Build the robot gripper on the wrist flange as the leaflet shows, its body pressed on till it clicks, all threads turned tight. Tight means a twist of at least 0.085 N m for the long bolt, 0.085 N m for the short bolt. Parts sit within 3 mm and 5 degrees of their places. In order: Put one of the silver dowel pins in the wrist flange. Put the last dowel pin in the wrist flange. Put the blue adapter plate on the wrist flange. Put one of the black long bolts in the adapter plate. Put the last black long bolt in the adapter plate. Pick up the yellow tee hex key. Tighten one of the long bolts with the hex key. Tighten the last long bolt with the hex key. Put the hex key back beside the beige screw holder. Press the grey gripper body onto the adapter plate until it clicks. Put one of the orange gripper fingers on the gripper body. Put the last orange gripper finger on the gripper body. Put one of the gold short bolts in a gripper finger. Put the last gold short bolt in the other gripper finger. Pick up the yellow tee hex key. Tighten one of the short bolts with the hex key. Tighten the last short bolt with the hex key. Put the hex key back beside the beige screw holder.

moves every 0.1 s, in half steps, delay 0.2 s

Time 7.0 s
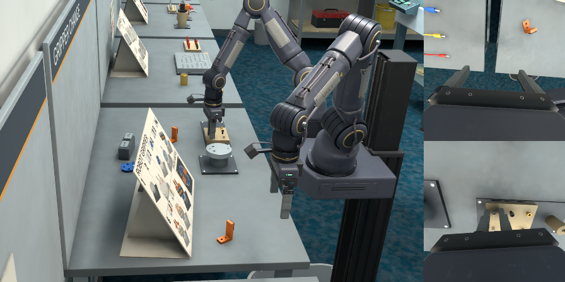C525 R515722725500600500475500597020e550597748 L556680540500600500489500599110e603582589

hold
hold
R502482501
R501464498
R503448481500502500500
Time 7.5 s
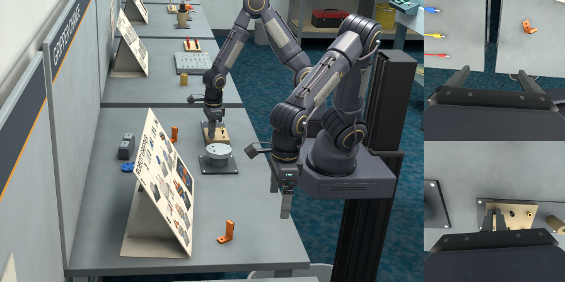C525 R515722725500600500475500597007e550597748 L556680540500600500489500599110e603582589

R504442459500504500500
R502450433500506500500
R502464415500508500500
R504474409500508500500
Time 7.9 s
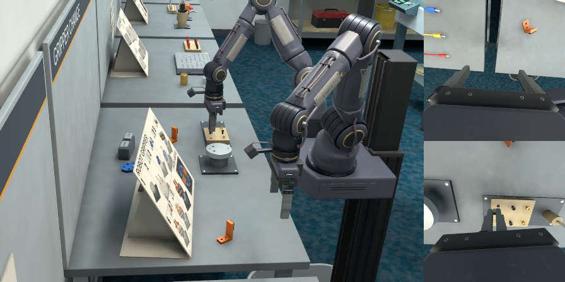C525 R515712720500600500477500597007e556592747 L557680540500600500489500599110e603582589

R505474407500508500500
R504472409500510500500
R503476410498510499500
R503488419497508500500
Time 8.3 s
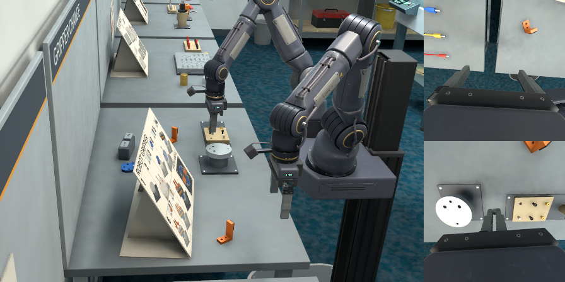C525 R516705701500600501483499598007e555590738 L556680540500600500489500599110e603582589

R504504433499506502500e476512464
R504518461e477514475
R500524487
R500516500
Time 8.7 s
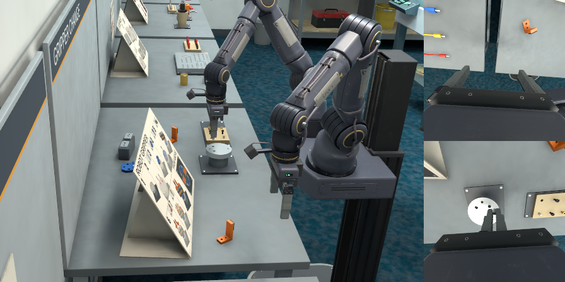C525 R516703683500600500489500599007e552591729 L556680540500600500489500599110e603582589

hold
hold
hold
hold
R502500504
